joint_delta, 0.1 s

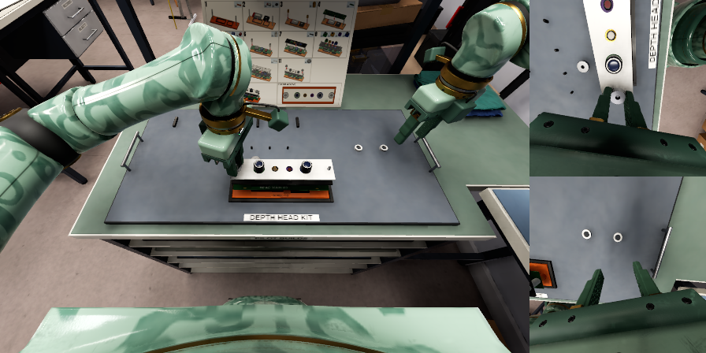R joints 110 62 -99 104 -120 105 -10, 496 -333 111, 0 1 -100, 32 -95 -1, 50. L joints 82 22 -69 115 133 -140 -148, 418 62 103, 0 0 -100, -94 33 1, 23. Torso joints 253. Base. Head 0 58. Camera 171 0 453, 53 0 -85, 0 -100 0

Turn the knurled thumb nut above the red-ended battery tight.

L491497507501504486455494 E500499
